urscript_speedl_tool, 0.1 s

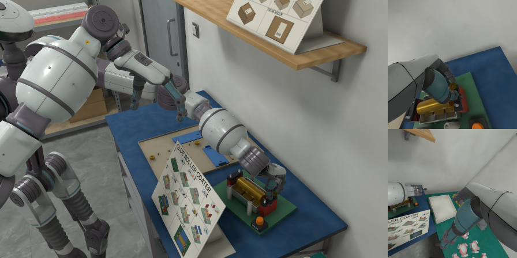R -126 473 811, 0 100 0, 93 0 -38, 119, tips 21 -14 152, 30 130 154, 6 130 155. L 258 1010 1020, 0 100 -1, -68 -1 -73, 24, tips 21 -35 153, 30 -81 154, 6 -79 153. Base. Camera 1118, -3 56 83, 100 6 0

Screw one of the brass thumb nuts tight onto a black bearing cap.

speedl(in_tool([0.000, 0.000, 0.000, 0.00, 0.00, 0.00]), a=5) # right
rq_move(0) # right
set_thumb([0.000, 0.000, 0.000]) # right
set_index([0.000, 0.000, 0.000]) # right
set_middle([0.000, 0.000, 0.000]) # right
speedl(in_tool([0.000, 0.000, 0.000, 0.00, 0.00, 0.00]), a=5) # left
rq_move(201) # left
set_thumb([0.000, 0.000, 0.000]) # left
set_index([0.000, 0.000, 0.000]) # left
set_middle([0.000, 0.000, 0.000]) # left
set_base([0.002, -0.004, 0.00])
